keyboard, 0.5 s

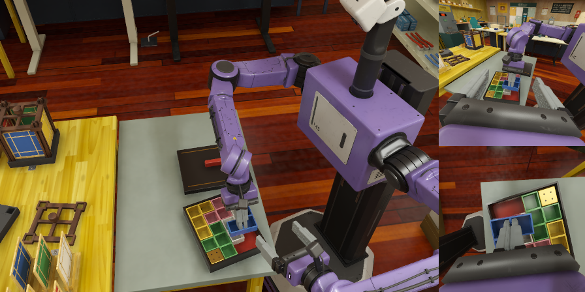R 63 1006 666, 9 95 -30, -96 0 -29, 4. L 138 836 519, -48 19 86, 88 12 46, 94. Base. Camera 1090, 0 72 70, 100 0 0

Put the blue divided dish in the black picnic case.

R> d9 f11 s17 q3 x4
